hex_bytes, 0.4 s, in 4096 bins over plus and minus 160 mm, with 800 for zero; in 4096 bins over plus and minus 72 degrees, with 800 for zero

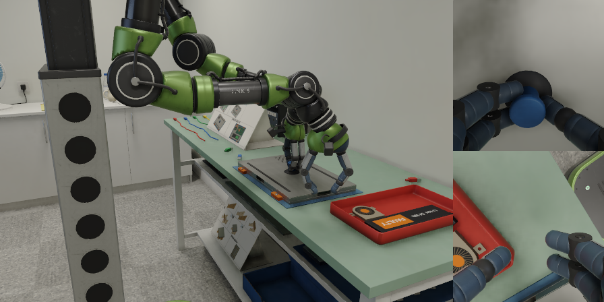R 225 335 795, 0 100 0, -99 0 14, 30, tips 0 -24 145, 12 23 147, -12 23 147. L 199 378 1069, 1 100 2, -24 -2 97, 11, tips 0 16 143, 12 -13 145, -12 -11 145. Base. Camera 423, 0 30 96, 100 1 0

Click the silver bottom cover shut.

8018047FE8008008008AA8007698008008A080080088A801805804822800800800DFC80092788080070585F80071885F800800800
